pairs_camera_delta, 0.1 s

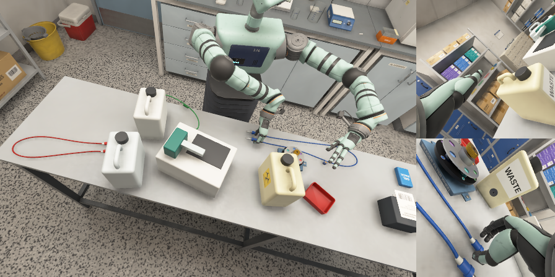R 232 -4 1008, -31 47 82, -14 84 -53, 28, tips 13 19 105, 20 60 105, 5 60 105. L 439 70 752, -40 73 55, 52 -31 80, 25, tips 47 -87 62, 23 -121 81, 4 -129 86. Base. Camera 853, 11 -52 -85

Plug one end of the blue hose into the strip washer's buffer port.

R: position x=-1 y=+5 z=+8 grip=-1 thumb thumb_x=+0 thumb_y=+0 thumb_z=-1 index index_x=+0 index_y=+0 index_z=+0 middle middle_x=+0 middle_y=+0 middle_z=+0 | L: position x=+0 y=+0 z=+0 grip=+1 thumb thumb_x=-1 thumb_y=+0 thumb_z=+0 index index_x=+0 index_y=+0 index_z=+0 middle middle_x=-1 middle_y=+0 middle_z=-1 | base forward=+0 left=+0 turn_left=+0.0
